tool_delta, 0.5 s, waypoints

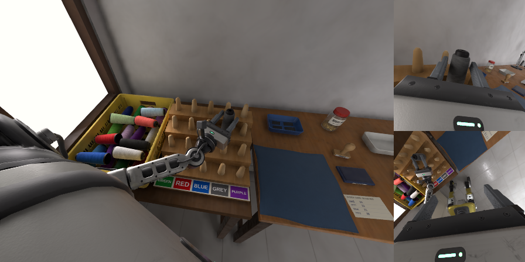R 260 13 176, 0 100 0, 83 0 -56, 110. L 119 394 425, 62 -15 77, 78 0 -63, 53. Base. Head 34 48. Camera 584, 0 74 67, 100 0 0

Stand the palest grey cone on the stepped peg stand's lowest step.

R500500500 L522500503500500500500 B500500500 E500500
